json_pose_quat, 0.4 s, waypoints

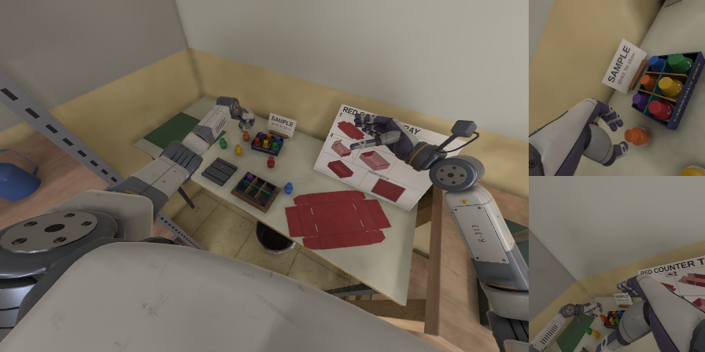R 572 -81 346, 3 96 -29, 100 -1 8, 96, tips 15 -12 123, 21 106 124, 4 106 125, -13 107 122, -28 104 102. L 763 372 83, 13 27 -95, -90 43 -1, 26, tips 15 -26 124, 23 -68 125, 6 -67 126, -10 -40 66, -21 -39 60. Base. Camera 118 26 673, 54 20 -81, 35 -94 0
{"right": {"position": [0.572, -0.081, 0.346], "rotation": [0.398, -0.551, -0.582, -0.446], "gripper": 0.096, "thumb": [0.015, -0.012, 0.123], "index": [0.021, 0.106, 0.124], "middle": [0.004, 0.106, 0.125], "ring": [-0.013, 0.107, 0.122], "little": [-0.028, 0.104, 0.102]}, "left": {"position": [0.763, 0.372, 0.083], "rotation": [0.131, -0.530, 0.834, 0.080], "gripper": 0.026, "thumb": [0.015, -0.026, 0.124], "index": [0.023, -0.068, 0.125], "middle": [0.006, -0.067, 0.126], "ring": [-0.010, -0.040, 0.066], "little": [-0.021, -0.039, 0.060]}, "base": [0.000, 0.000, 0.000]}

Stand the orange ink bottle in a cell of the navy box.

{"left": {"position": [0.764, 0.371, 0.054], "rotation": [0.130, -0.532, 0.833, 0.080], "gripper": 0.029, "thumb": [0.015, -0.025, 0.124], "index": [0.023, -0.069, 0.125], "middle": [0.006, -0.069, 0.126], "little": [-0.021, -0.039, 0.059]}}
